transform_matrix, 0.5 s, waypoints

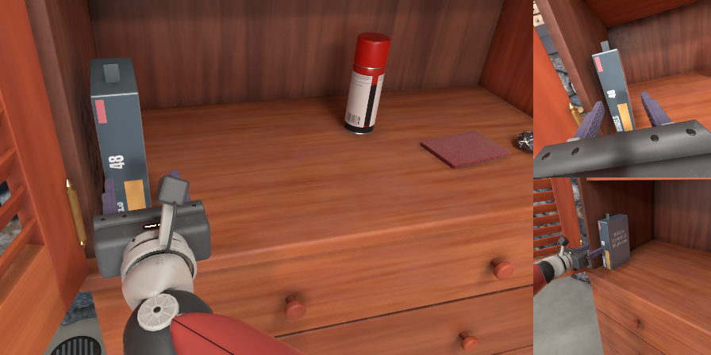R 548 224 134, 100 -1 0, -1 -100 0, 64. Camera 79 243 454, 78 -29 -56, -32 -95 4
matrix: -0.004 -0.012 1.000 0.548 -0.002 -1.000 -0.012 0.224 1.000 -0.002 0.004 0.134; gripper: 0.064

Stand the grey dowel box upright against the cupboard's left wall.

matrix: 0.002 -0.018 1.000 0.540 0.001 -1.000 -0.018 0.218 1.000 0.001 -0.002 0.134
